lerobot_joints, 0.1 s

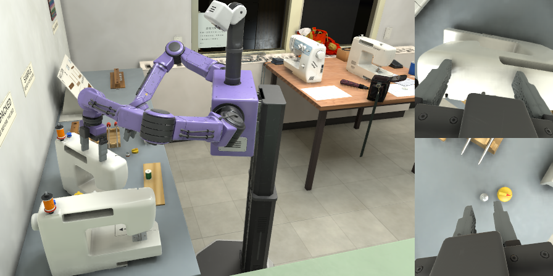R joints 114 29 46 106 56 73 -88, 538 -182 123, 34 -24 -91, -55 -83 1, 30. L joints 117 43 66 92 73 100 -112, 562 223 282, 10 5 -99, 81 -58 5, 94. Torso joints 826. Base. Camera 113 1308 973, 2 -87 -49, -100 -3 2
{"right_j1.pos": 114.0, "right_j2.pos": 29.4, "right_j3.pos": 45.7, "right_j4.pos": 106.2, "right_j5.pos": 56.2, "right_j6.pos": 72.8, "right_j7.pos": -87.9, "right_grip.pos": 32, "left_j1.pos": 117.4, "left_j2.pos": 43.0, "left_j3.pos": 66.3, "left_j4.pos": 91.6, "left_j5.pos": 72.7, "left_j6.pos": 100.1, "left_j7.pos": -111.8, "left_grip.pos": 100, "t1.pos": 826.0, "forward.pos": 0.0, "left.pos": 0.0, "turn_left.pos": 0.0}

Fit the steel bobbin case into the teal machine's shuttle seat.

{"right_j1.pos": 111.6, "right_j2.pos": 25.1, "right_j3.pos": 46.5, "right_j4.pos": 100.6, "right_j5.pos": 57.8, "right_j6.pos": 77.8, "right_j7.pos": -81.5, "right_grip.pos": 32, "left_j1.pos": 117.4, "left_j2.pos": 43.0, "left_j3.pos": 66.3, "left_j4.pos": 91.6, "left_j5.pos": 72.7, "left_j6.pos": 100.1, "left_j7.pos": -111.8, "left_grip.pos": 100, "t1.pos": 826.0, "forward.pos": 0.1, "left.pos": 0.0, "turn_left.pos": 0.0}
